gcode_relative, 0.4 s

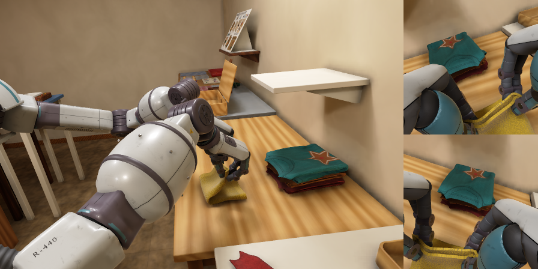R 852 16 97, -11 31 -94, 99 1 -11, 0, tips 22 47 153, 30 68 154, 6 66 153. L 843 107 94, -10 -32 -94, -99 -1 11, 0, tips 17 -45 154, 26 -65 155, 6 -64 154. Base. Camera 753 -588 493, 5 92 -40, 99 -9 -7

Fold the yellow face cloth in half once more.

T1 G91 G1 X6.9 Y0.4 Z-7.5 A-0.3 B1.9 C0.7 S0.0
T1 M100 (index) -0.4 -1.2 0.7
T2 G91 G1 X6.4 Y0.6 Z-6.5 A0.0 B1.2 C0.5 S0.0
